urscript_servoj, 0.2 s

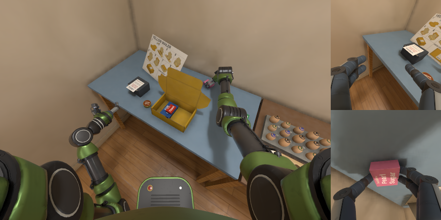R joints 13 50 43 -11 -47 -126, 843 -361 842, 36 28 -89, -61 80 0, 50, tips 0 -34 145, 12 33 146, -12 33 147. L joints 29 -15 138 58 -72 62, 515 326 971, 88 23 -41, 29 -95 9, 86, tips 0 52 145, 12 -51 147, -12 -52 146. Torso joints 532. Base. Camera 105 0 1527, 57 0 -82, 0 -100 0
servoj([0.2245, 0.8732, 0.7501, -0.1984, -0.8276, -2.1988]) # right
rq_move(153) # right
set_thumb([0.000, -0.034, 0.145]) # right
set_index([0.012, 0.033, 0.146]) # right
set_middle([-0.012, 0.033, 0.147]) # right
servoj([0.5138, -0.2625, 2.4058, 1.0121, -1.2502, 1.0900]) # left
rq_move(80) # left
set_thumb([0.000, 0.052, 0.145]) # left
set_index([0.012, -0.051, 0.147]) # left
set_middle([-0.012, -0.052, 0.146]) # left
set_torso([0.532])
set_base([0.000, 0.000, 0.0000])

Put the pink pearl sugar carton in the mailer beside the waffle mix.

servoj([0.2255, 0.8634, 0.8305, -0.1895, -0.8940, -2.2179]) # right
rq_move(183) # right
set_thumb([0.000, -0.026, 0.144]) # right
set_index([0.012, 0.026, 0.146]) # right
set_middle([-0.012, 0.025, 0.146]) # right
servoj([0.5146, -0.2629, 2.4066, 1.0127, -1.2507, 1.0900]) # left
set_index([0.012, -0.052, 0.147]) # left
set_base([0.000, 0.000, -0.0002])
